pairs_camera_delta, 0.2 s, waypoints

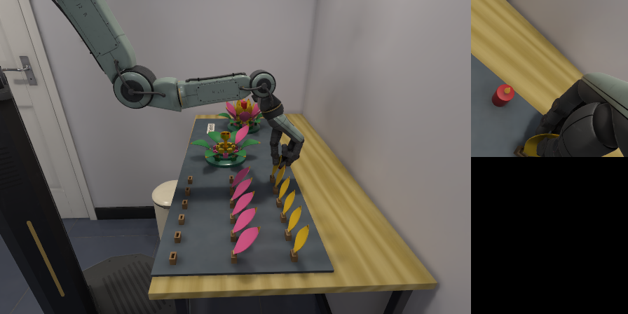R 144 13 873, -21 90 38, 97 16 16, 0, tips 19 47 149, 31 65 150, 8 65 150, -13 48 79. Base. Camera 509, 0 -88 -47

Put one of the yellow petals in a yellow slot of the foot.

position x=+0 y=+0 z=+0 thumb thumb_x=+1 thumb_y=+5 thumb_z=-2 index index_x=+0 index_y=-2 index_z=-1 middle middle_x=+0 middle_y=-1 middle_z=-1 ring ring_x=+0 ring_y=+0 ring_z=-1 | base forward=+0 left=+0 turn_left=+0.0
